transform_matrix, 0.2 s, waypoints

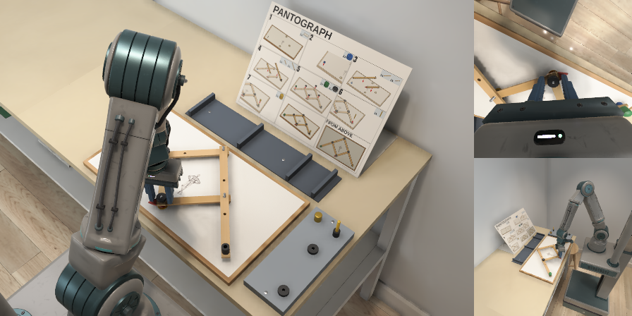R 344 185 852, 0 0 -100, -49 87 0, 34. Camera -96 -452 1853, 49 44 -76, 65 -76 -2
matrix: -0.869 -0.494 0.001 0.344 -0.494 0.869 -0.003 0.185 0.001 -0.003 -1.000 0.852; gripper: 0.034

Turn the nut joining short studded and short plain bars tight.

matrix: -0.821 -0.571 0.001 0.344 -0.571 0.821 -0.003 0.185 0.001 -0.003 -1.000 0.852; gripper: 0.013
